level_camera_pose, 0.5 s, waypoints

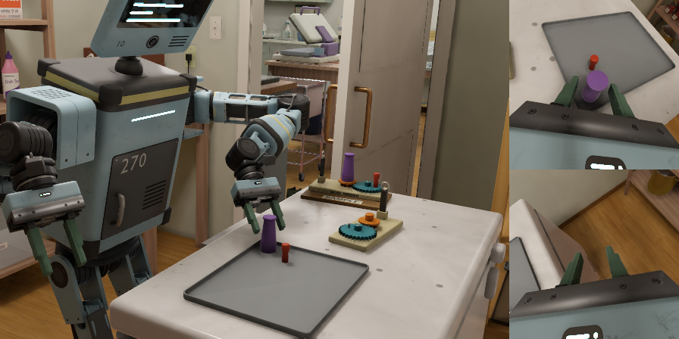R -281 392 817, 43 77 -47, -77 4 -64, 43. L 51 498 1270, 33 63 -70, -90 0 -43, 56. Base. Camera 563, 1 27 96, 100 -4 0
R430598454543577453423504436043 L513624568533563430410500457056 B500500500

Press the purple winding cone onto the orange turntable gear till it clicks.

L513625567533563430410500457016
